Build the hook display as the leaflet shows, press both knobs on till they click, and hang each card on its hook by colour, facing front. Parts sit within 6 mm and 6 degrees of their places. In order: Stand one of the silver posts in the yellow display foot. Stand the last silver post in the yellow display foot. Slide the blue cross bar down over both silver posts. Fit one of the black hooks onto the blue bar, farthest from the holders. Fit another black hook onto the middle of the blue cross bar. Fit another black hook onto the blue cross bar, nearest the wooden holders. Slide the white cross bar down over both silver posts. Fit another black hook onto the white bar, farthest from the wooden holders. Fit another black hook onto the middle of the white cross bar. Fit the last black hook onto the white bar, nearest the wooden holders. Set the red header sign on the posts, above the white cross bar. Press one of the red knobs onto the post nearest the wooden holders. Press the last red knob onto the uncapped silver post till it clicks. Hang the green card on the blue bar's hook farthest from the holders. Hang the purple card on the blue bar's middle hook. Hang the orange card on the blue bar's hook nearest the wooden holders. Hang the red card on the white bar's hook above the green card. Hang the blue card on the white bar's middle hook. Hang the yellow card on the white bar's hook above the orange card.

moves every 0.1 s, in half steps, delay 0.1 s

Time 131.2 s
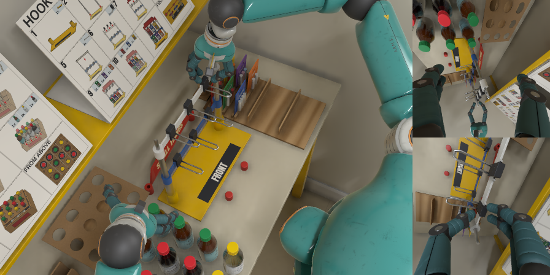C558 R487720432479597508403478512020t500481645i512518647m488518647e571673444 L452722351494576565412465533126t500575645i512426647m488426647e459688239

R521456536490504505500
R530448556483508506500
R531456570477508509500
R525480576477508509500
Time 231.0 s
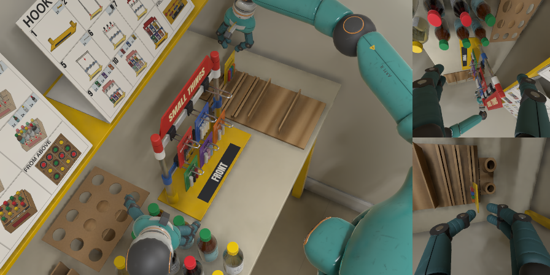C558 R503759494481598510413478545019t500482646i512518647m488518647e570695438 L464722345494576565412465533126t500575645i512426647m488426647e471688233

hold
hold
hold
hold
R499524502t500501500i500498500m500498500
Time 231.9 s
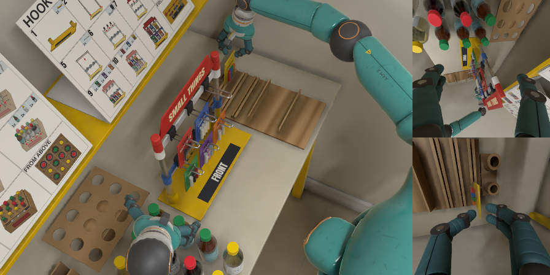C558 R503766494482598511413479545016t500482646i512516647m488516647e569699438 L464722345494576565412465533126t500575645i512426647m488426647e471688233

R500508500
hold
hold
Rt500504500i500495500m500496500
Rt500505500i500494500m500495500
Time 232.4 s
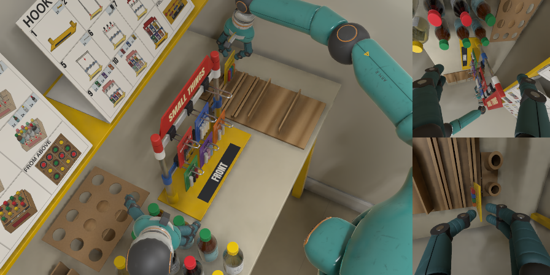C558 R503769494482598511413479545016t500483646i512516647m488516647e568701438 L464722345494576565412465533126t500575645i512426647m488426647e471688233

Rt500505500i500494500m500495500
Rt500505500i500494500m500495500
Rt500505500i500494500m500495500
Rt500505500m500494500
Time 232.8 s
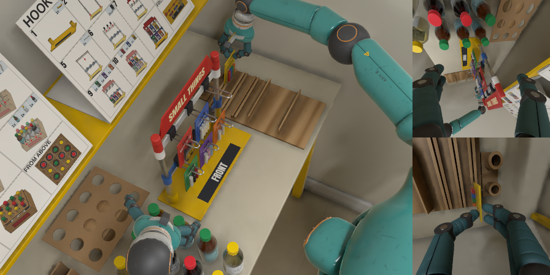C558 R503769494482598511413479545004t500488646i512509647m488511647e568701438 L464722345494576565412465533126t500575645i512426647m488426647e471688233

Rt500501500i500498499m500499500
Rt500506497i500493497m500496498
R500500500t500512493i500489494m500492495
Rt500516491i500486493m500489494
R500498500t500515492
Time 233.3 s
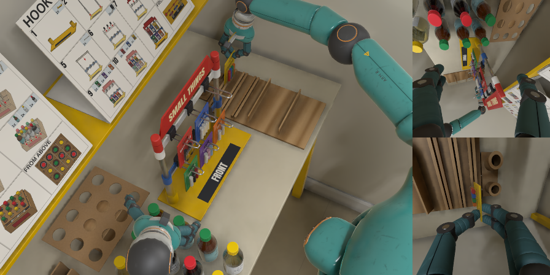C558 R503769494482598511413479545000t500491646i512507647m488507647e568701438 L464722345494576565412465533126t500575645i512426647m488426647e471688233

R500490500
R500480500
R501466498
R503456499e506470500
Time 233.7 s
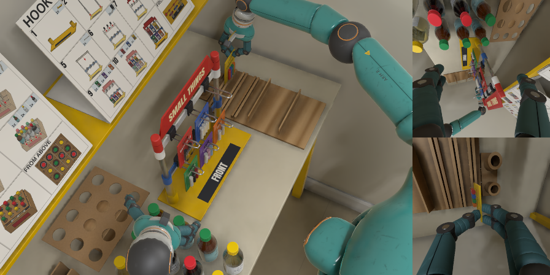C558 R503767494482598511413479545000t500492645i512506647m488507646e569700438 L464722345494576565412465533126t500575645i512426647m488426647e471688233

R503452499
R501448496
R508442484
R514430469
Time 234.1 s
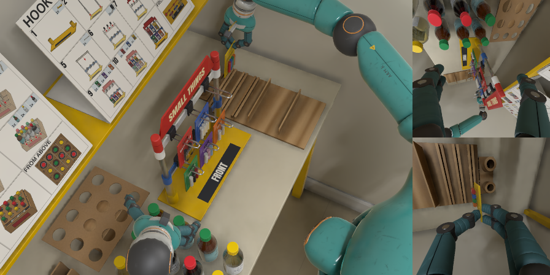C558 R503757493482598511413479545000t500492645i512506647m488507646e570693438 L464722345494576565412465533126t500575645i512426647m488426647e471688233

R522426448
R530432428
R535446413e583448506
R535456404e577456501
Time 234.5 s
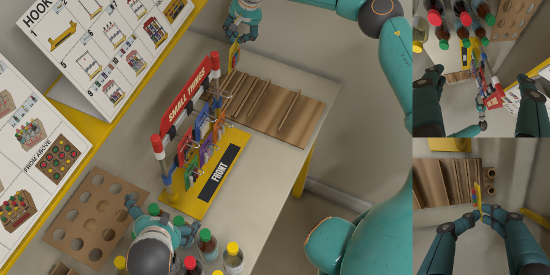C558 R508742483481598511413478545000t500492645i512506647m488507646e584682441 L464722345494576565412465533126t500575645i512426647m488426647e471688233

R530466400e563466498
R527474397
R517474395
R507474393
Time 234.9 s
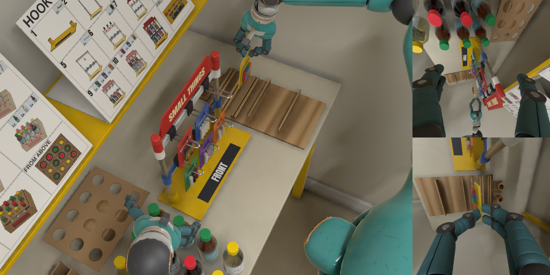C558 R514734462481598512414478545000t500492645i512506647m488507646e599675441 L464722345494576565412465533126t500575645i512426647m488426647e471688233

R496478393
R489478395
R482480401
R476482416498502499500e463480490
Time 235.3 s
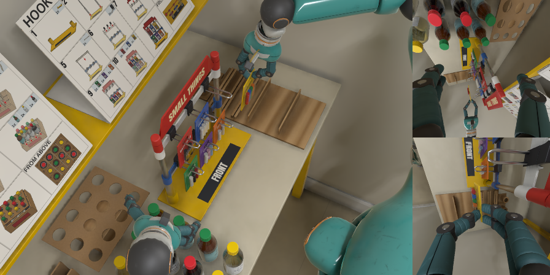C558 R514729439481597512414478545000t500492645i512506647m488507646e600671440 L464722345494576565412465533126t500575645i512426647m488426647e471688233

R475488443
R475492469498500499500
R485498490
hold
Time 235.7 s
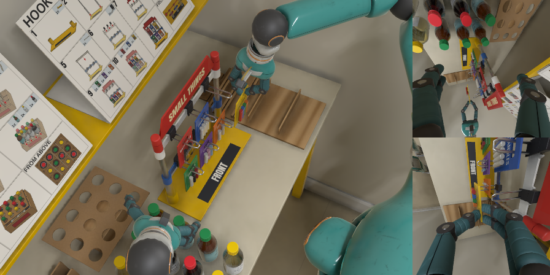C558 R509726426482598511414478546000t500492645i512506647m488507646e593668438 L464722345494576565412465533126t500575645i512426647m488426647e471688233

hold
hold
hold
R492500505497502501500
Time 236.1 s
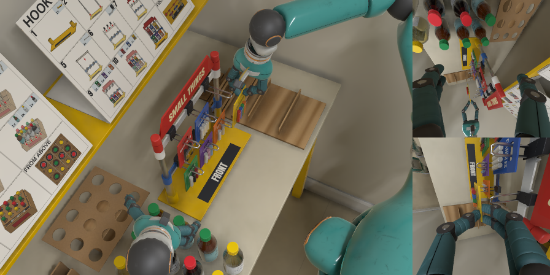C558 R509726426482598511414479546000t500492645i512506647m488507646e592668438 L464722345494576565412465533126t500575645i512426647m488426647e471688233

R483500511
R479500511497502501500
R479498511
R481498510
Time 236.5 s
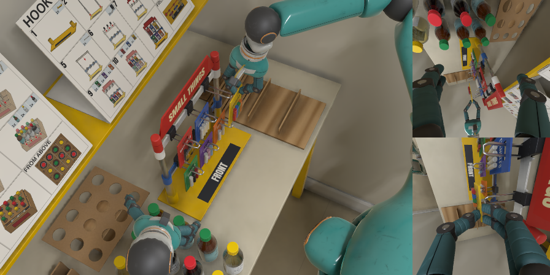C558 R506726428481598510414479547000t500492645i512506647m488507646e590669438 L464722345494576565412465533126t500575645i512426647m488426647e471688233

R483500511502500505500
R483502511505498510500
R481502510508498514500
R481504510512498520500
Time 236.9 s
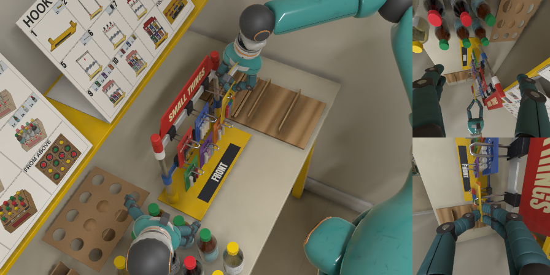C558 R502726430478597511415475547000t500492645i512506647m488507646e588670438 L464722345494576565412465533126t500575645i512426647m488426647e471688233

R480506512512498524500
R480506512510496523500
R484504509508498518500
R492504505505498510500
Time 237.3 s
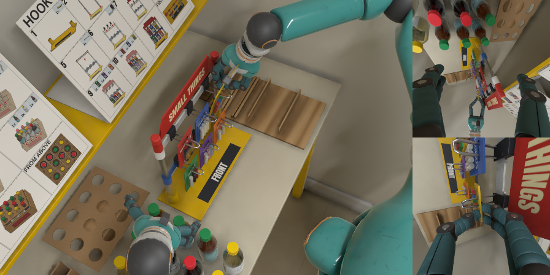C558 R497727433463591518419459542000t500492645i512506647m488507646e592671439 L464722345494576565412465533126t500575645i512426647m488426647e471688233

hold
hold
R500498500
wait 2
Rt500511495i500489495m500493497
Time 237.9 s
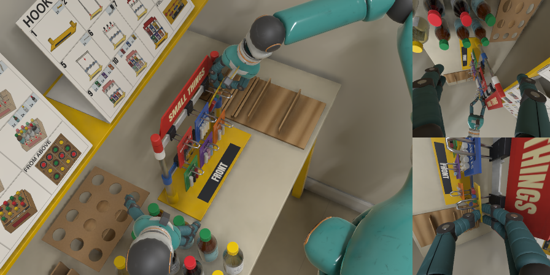C558 R496727433459589519421454541000t500492645i512506647m488507646e593672439 L464722345494576565412465533126t500575645i512426647m488426647e471688233

Rt500504498i500496498m500497499
Rt500499500i500501500m500501500
Rt500498500i500502500m500502500
Rt500497500i500503500m500503500
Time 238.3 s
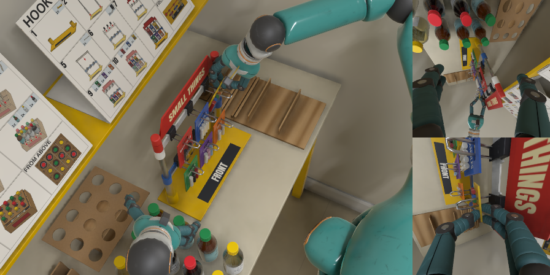C558 R496727433459589519421454541000t500490645i512507647m488508646e593672439 L464722345494576565412465533126t500575645i512426647m488426647e471688233

Rt500496500i500504500m500504500
Rt500492500i500509500m500507500
Rt500494500m500507500
hold
